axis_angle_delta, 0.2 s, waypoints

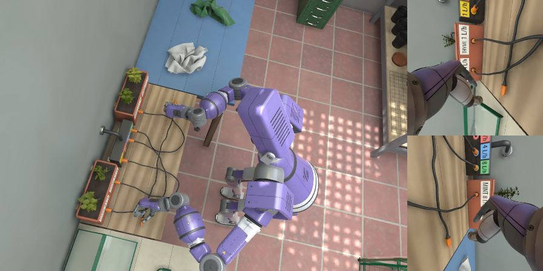R 547 -250 91, 29 -71 -64, 93 37 0, 15, tips 15 26 124, 15 68 125, 7 44 74, -10 40 66. L 545 324 90, 30 70 -65, -92 39 0, 15, tips 15 -25 125, 15 -68 125, 6 -43 74, -10 -40 66. Base. Camera 417 487 1541, -4 -39 -92, -97 -21 13

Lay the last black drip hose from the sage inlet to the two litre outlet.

right position: -0.5 -3.1 -1.0; rotation: 0.00 0.00 -1.00 9.0; gripper: 1.5; thumb: 0.0 0.0 0.0; index: -0.1 0.1 0.0; middle: 0.0 0.0 0.0; ring: 0.0 0.0 0.0
left position: -0.5 0.1 -1.1; rotation: 0.05 -0.02 1.00 9.0; gripper: 1.5; thumb: 0.0 0.0 0.0; index: 0.0 0.0 0.0; middle: 0.0 0.0 0.0; ring: 0.0 0.0 0.0
